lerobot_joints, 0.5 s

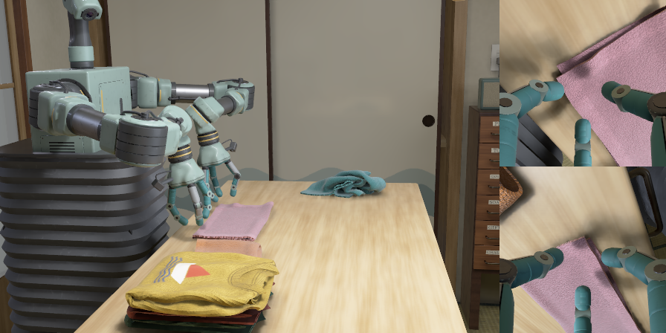R joints 82 39 -93 141 -147 110 126, 361 -140 872, 19 3 -98, -51 86 -7, 44, tips 0 -30 146, 26 15 147, -26 15 146. L joints 86 29 -98 136 -146 111 71, 371 104 871, 20 3 -98, 98 -1 20, 44, tips 0 30 147, 26 -15 147, -26 -15 146. Torso joints 332. Base. Camera 764 -1525 1290, -18 96 -20, 98 18 -3
{"right_j1.pos": 81.9, "right_j2.pos": 39.4, "right_j3.pos": -93.2, "right_j4.pos": 140.9, "right_j5.pos": -147.4, "right_j6.pos": 109.6, "right_j7.pos": 125.5, "right_grip.pos": 31, "right_thumb_x.pos": 0.0, "right_thumb_y.pos": -30.3, "right_thumb_z.pos": 146.4, "right_index_x.pos": 25.8, "right_index_y.pos": 15.1, "right_index_z.pos": 146.6, "right_middle_x.pos": -26.1, "right_middle_y.pos": 15.3, "right_middle_z.pos": 146.3, "left_j1.pos": 86.0, "left_j2.pos": 29.4, "left_j3.pos": -97.6, "left_j4.pos": 135.7, "left_j5.pos": -145.9, "left_j6.pos": 111.0, "left_j7.pos": 70.6, "left_grip.pos": 31, "left_thumb_x.pos": 0.0, "left_thumb_y.pos": 30.1, "left_thumb_z.pos": 146.8, "left_index_x.pos": 25.7, "left_index_y.pos": -15.2, "left_index_z.pos": 146.7, "left_middle_x.pos": -26.0, "left_middle_y.pos": -14.9, "left_middle_z.pos": 146.4, "t1.pos": 332.1, "forward.pos": 0.0, "left.pos": 0.0, "turn_left.pos": 0.0}

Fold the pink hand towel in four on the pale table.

{"right_j1.pos": 87.3, "right_j2.pos": 26.4, "right_j3.pos": -90.6, "right_j4.pos": 136.0, "right_j5.pos": -140.0, "right_j6.pos": 117.4, "right_j7.pos": 126.6, "right_grip.pos": 41, "right_thumb_x.pos": 0.0, "right_thumb_y.pos": -37.4, "right_thumb_z.pos": 146.4, "right_index_x.pos": 32.1, "right_index_y.pos": 18.7, "right_index_z.pos": 146.5, "right_middle_x.pos": -32.5, "right_middle_y.pos": 18.9, "right_middle_z.pos": 146.3, "left_j1.pos": 87.0, "left_j2.pos": 38.8, "left_j3.pos": -89.0, "left_j4.pos": 129.6, "left_j5.pos": -132.1, "left_j6.pos": 104.6, "left_j7.pos": 58.5, "left_grip.pos": 41, "left_thumb_x.pos": 0.0, "left_thumb_y.pos": 37.5, "left_thumb_z.pos": 146.8, "left_index_x.pos": 32.1, "left_index_y.pos": -18.8, "left_index_z.pos": 146.7, "left_middle_x.pos": -32.4, "left_middle_y.pos": -18.5, "left_middle_z.pos": 146.4, "t1.pos": 332.1, "forward.pos": 0.0, "left.pos": -0.1, "turn_left.pos": 0.0}
